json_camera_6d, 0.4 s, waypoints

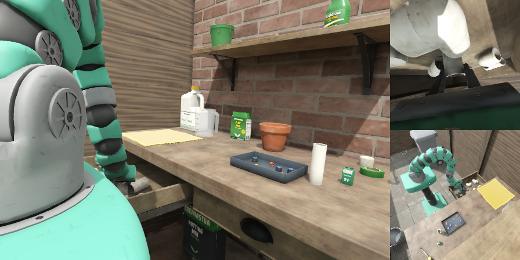R -273 197 857, -16 51 85, -98 -1 -18, 40. Camera 398, 4 -99 -16
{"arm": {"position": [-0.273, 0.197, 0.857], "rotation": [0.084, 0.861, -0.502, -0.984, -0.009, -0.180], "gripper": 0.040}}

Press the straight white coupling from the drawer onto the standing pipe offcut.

{"arm": {"position": [-0.271, 0.176, 0.853], "rotation": [0.075, 0.860, -0.504, -0.986, -0.012, -0.167], "gripper": 0.030}}
